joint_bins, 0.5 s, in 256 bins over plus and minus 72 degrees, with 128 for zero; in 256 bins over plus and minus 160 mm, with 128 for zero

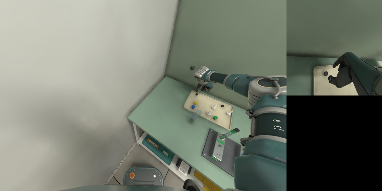R joints 91 43 -124 59 -112 64 -79, 657 -444 916, -1 0 -100, 33 -94 0, 17, tips 15 25 124, 15 69 125, 6 43 74, -10 40 66, -21 39 60. Torso joints 759. Base. Camera 132 -4 1476, 64 1 -77, 2 -100 0

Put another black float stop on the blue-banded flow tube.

127 128 128 127 128 127 128 44 128 128 128 128 128 128 128 128 128 128 128 128 128 128 128 128 128 128 128
